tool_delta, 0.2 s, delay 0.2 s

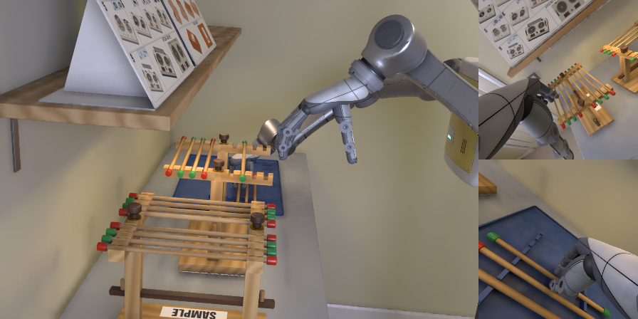R 47 725 1918, 0 100 0, -100 0 3, 4, tips 16 36 134, 17 65 136, 7 47 80, -11 43 71. L 161 294 966, 0 100 0, 100 0 -7, 104, tips 9 10 133, 25 -112 135, 6 -113 135, -11 -113 131. Base. Camera 755, 2 31 95, 100 -6 0

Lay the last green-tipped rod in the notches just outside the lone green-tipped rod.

R500500503500500500498t500502500i500497500m500500500r500500500 L500500500 B500500500
